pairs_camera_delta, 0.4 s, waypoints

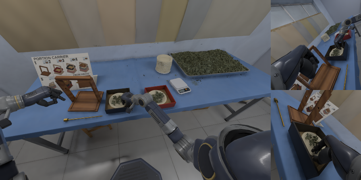R -83 101 727, -23 53 82, -73 -65 22, 9, tips 15 27 126, 24 50 126, 6 52 127, -10 41 60, -22 41 54. L -390 50 511, 36 30 88, -58 81 -3, 0, tips 21 -44 80, 17 -48 125, 6 -43 74, -10 -40 66, -22 -39 60. Base. Head -12 47. Camera 1383, 0 -68 -73

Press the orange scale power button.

R: position x=+0 y=+2 z=+2 rotation rx=-0.4 ry=+0.2 rz=-0.2 grip=+3 thumb thumb_x=+0 thumb_y=-2 thumb_z=+0 index index_x=+0 index_y=+2 index_z=+0 middle middle_x=+0 middle_y=+2 middle_z=+0 ring ring_x=+0 ring_y=+0 ring_z=-1 little little_x=+0 little_y=+0 little_z=-1 | L: position x=+0 y=+0 z=+0 thumb thumb_x=+0 thumb_y=+0 thumb_z=+0 index index_x=+0 index_y=+1 index_z=+0 middle middle_x=+0 middle_y=+0 middle_z=+0 ring ring_x=+0 ring_y=+0 ring_z=+0 little little_x=+0 little_y=+0 little_z=+0 | base forward=+0 left=+0 turn_left=+0.0
